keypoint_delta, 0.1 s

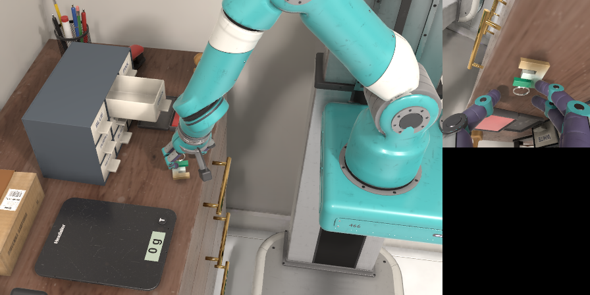R -70 759 710, -16 92 37, -92 0 -39, 36, tips 0 -25 123, 10 27 124, -10 24 123. Camera 792, 0 72 70, 100 0 0

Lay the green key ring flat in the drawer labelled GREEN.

R485493513514513460522513465t500500500i500497499m500501500
